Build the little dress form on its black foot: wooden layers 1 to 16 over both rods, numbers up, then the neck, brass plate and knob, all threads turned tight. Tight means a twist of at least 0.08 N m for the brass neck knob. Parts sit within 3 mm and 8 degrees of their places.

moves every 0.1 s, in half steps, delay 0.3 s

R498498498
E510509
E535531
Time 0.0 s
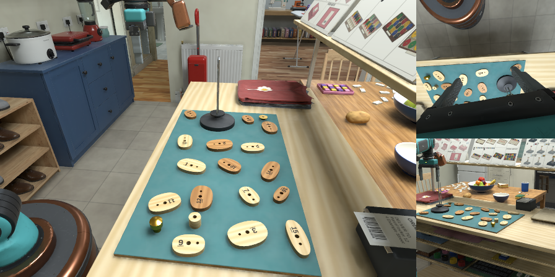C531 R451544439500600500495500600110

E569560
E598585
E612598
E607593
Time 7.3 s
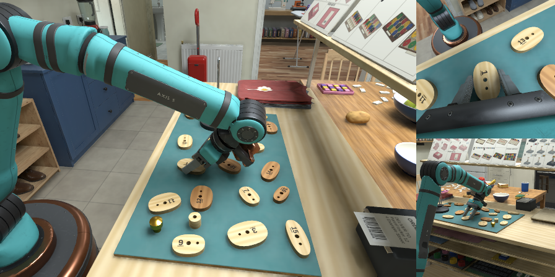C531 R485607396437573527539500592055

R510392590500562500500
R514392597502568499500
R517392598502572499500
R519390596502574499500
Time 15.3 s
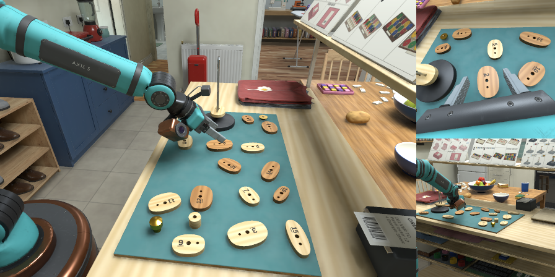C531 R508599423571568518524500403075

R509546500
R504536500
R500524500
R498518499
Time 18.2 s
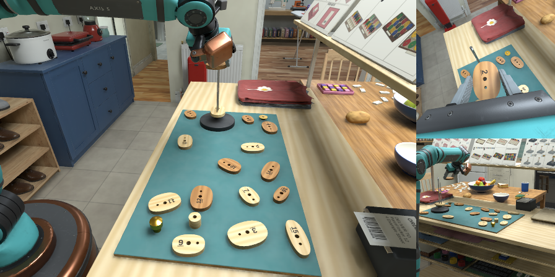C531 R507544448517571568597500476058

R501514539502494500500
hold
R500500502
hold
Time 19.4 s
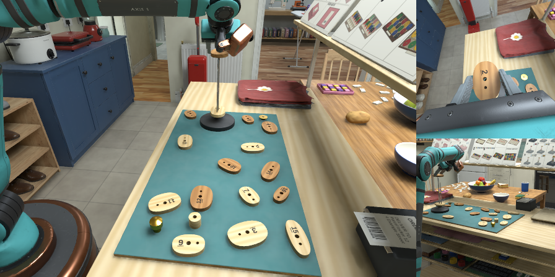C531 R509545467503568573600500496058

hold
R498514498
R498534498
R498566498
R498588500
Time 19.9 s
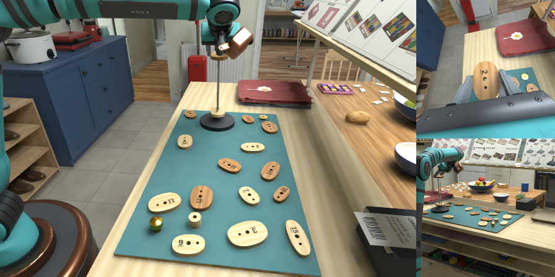C531 R509546467503568573600500496058

R498606500
R498612500
R498616498
R498614498
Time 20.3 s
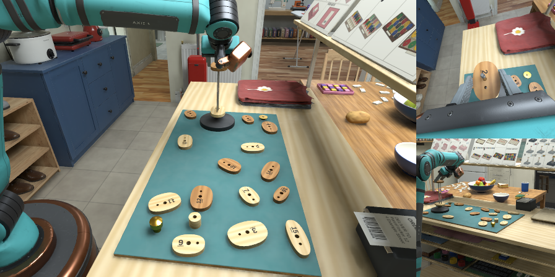C531 R509560467503568573600500496058

R497602497
R497588497
R497562497
R498540500
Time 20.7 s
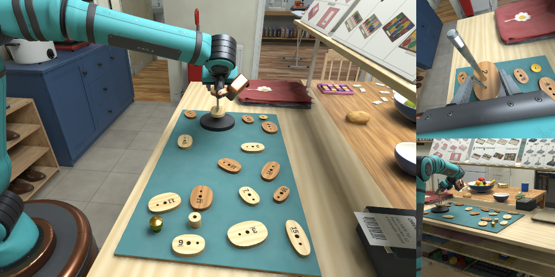C531 R509585467503568573600500496058

R498518500
R498508500500500500511
hold
hold
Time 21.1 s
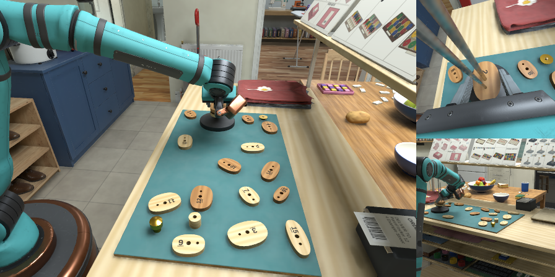C531 R509595467503568573600500496058

hold
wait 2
R498490471
R498486440
R501482400500506500500
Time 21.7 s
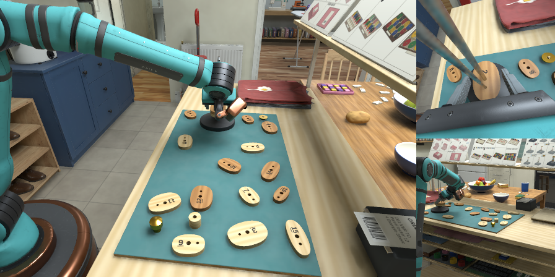C531 R509595467503568573600500496069

R505484372498514500500
R509488353494528499500
R513496346492538501500
R517504345490548503500
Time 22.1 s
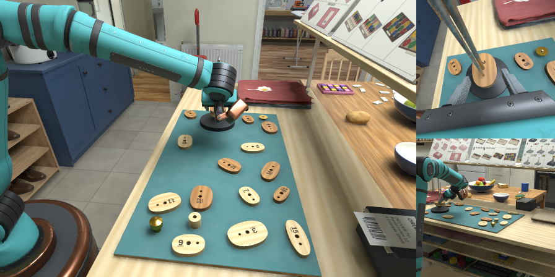C531 R509593454504568573600501494069

R521508345488554503504
R519508344488558504500
R518504343490560503500
R518502342496562501500
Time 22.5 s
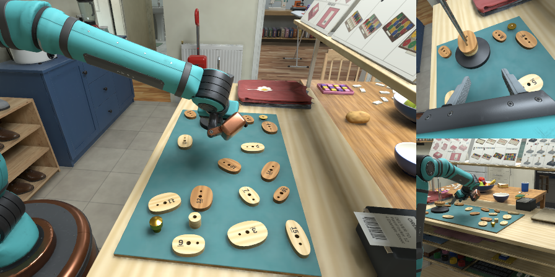C531 R513593421524572564593501464074

R516498341499562498500
R515496341504564494500
R513496341506564490500
R512500342505562489500
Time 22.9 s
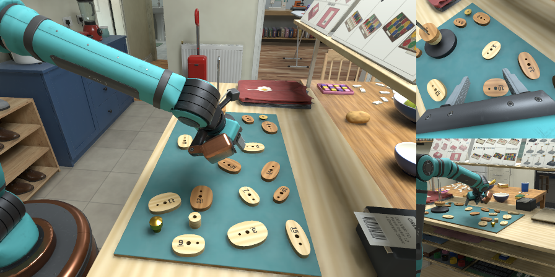C531 R516594395543575551576501434073

R508504343504554489500
R506512346501540493500
R505520356500524497500
R503522385498512499500
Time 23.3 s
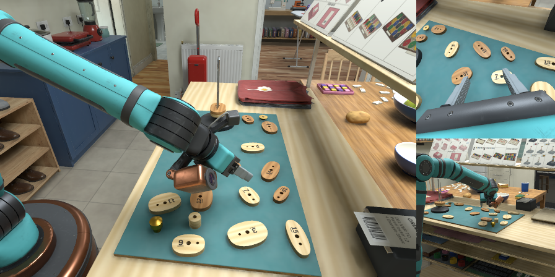C531 R518594364564570532544501410073

R502518417
R501508458
R501502484
hold
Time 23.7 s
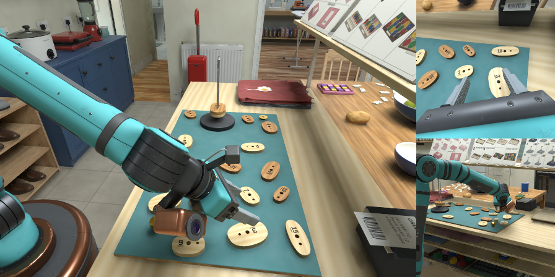C531 R519598339569568523531501405073

hold
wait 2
R498498503
hold
hold
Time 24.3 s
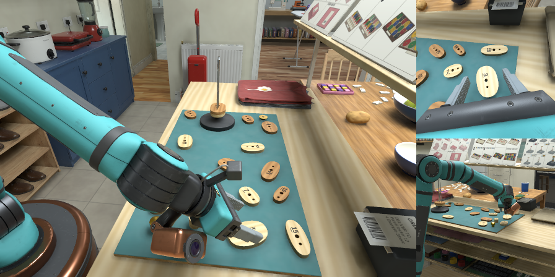C531 R520599335570568522530500405073

R498496503
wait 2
R504518505
R510536506500498500500
R510546506
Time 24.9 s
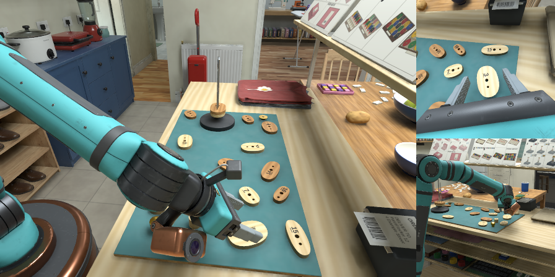C531 R520599336570568522530500405073

R505536503
R500524504
R498514503
hold
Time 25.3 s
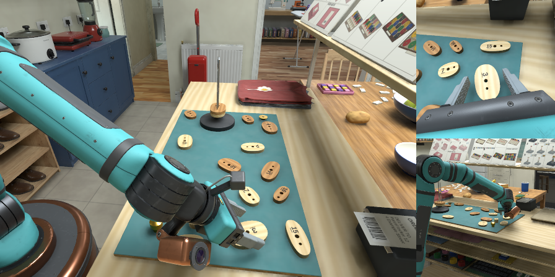C531 R521607336569568523531500405073

R497502501
hold
R497498501500500500473
R499496502
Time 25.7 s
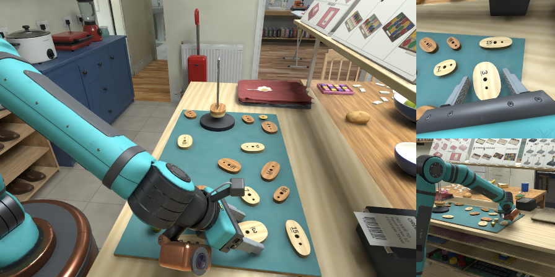C531 R521609337570568523531500405073

hold
hold
hold
hold
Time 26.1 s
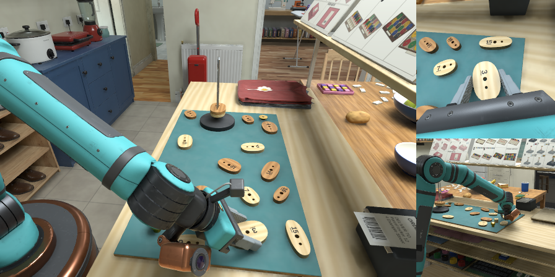C531 R521609337569568523531500405057

R499474509
R498450522
R498426556
R498418589500496500500
R498418615500488500500
R495424627500478500500
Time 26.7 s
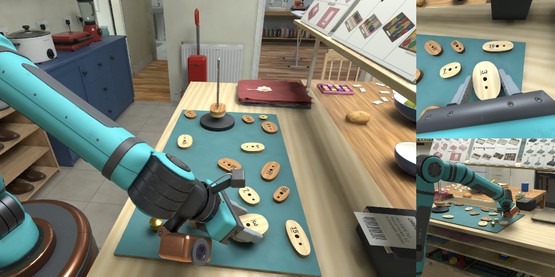C531 R521602341569568523531500405057

R490430630499468502500
R488428632498460503500
R484426631499454504500
R483424631499454504500
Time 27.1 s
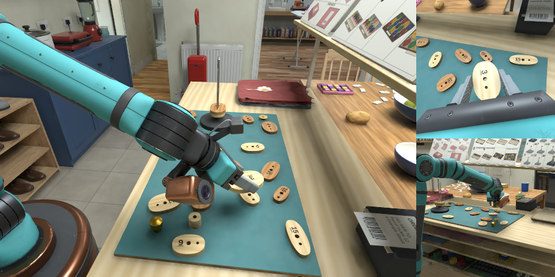C531 R521586367565569532545499411057

R481420627500454503500
R480416626500454503500
R481416624501454502500
R482416626502456499500
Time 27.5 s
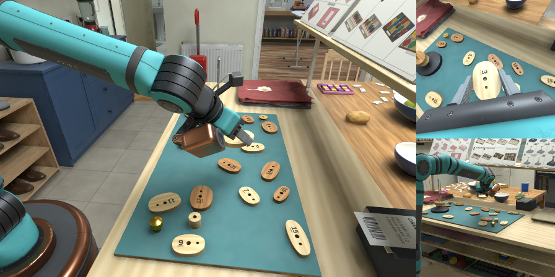C531 R518574388553571546566499425057

R482418626504456498500
R482420628504456499500
R484426629506456498500
R484432631506456499500
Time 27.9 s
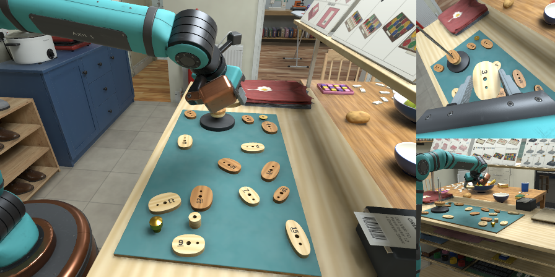C531 R514556415535572560586500450057

R487442636506456499500
R486452638506460499500
R486468638506468500500
R485484632504476498500
